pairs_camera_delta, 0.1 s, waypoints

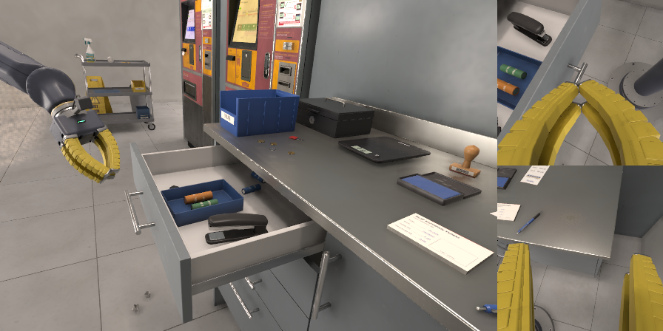R 324 86 -40, 50 42 75, 57 49 -66, 110. L -306 23 641, 56 83 -6, -55 32 -77, 0. Camera 425, 5 -92 -39

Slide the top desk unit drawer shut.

R: position x=+0 y=+0 z=+0 rotation rx=-0.1 ry=+0.0 rz=+0.0 | L: position x=-23 y=+65 z=+18 rotation rx=-0.6 ry=-3.1 rz=-1.9 grip=+1
